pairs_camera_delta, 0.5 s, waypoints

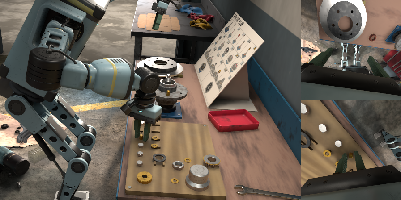R -30 122 1188, -7 89 45, -87 -28 40, 23. L 25 -360 1722, -29 94 17, 8 20 -98, 110. Base. Camera 654, 7 -89 -45

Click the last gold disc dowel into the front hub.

R: position x=+0 y=+0 z=+0 grip=-23 | base forward=+0 left=+0 turn_left=+0.0
